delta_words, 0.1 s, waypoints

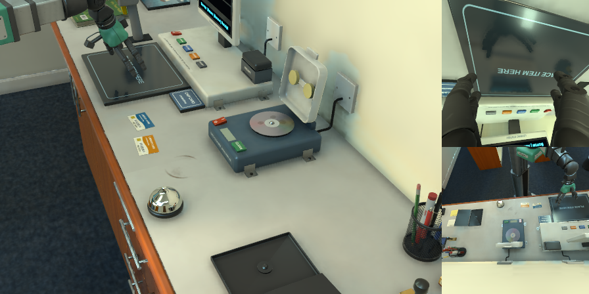R -293 763 1530, 25 92 30, -59 -10 80, 126, tips 18 -74 147, 18 74 147, -18 74 147, -18 -74 147. Camera 841, 0 59 81, 100 0 0

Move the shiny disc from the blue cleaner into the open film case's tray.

R right 39 up 15 near 68 tipaway 11 cw 16 tipright 1
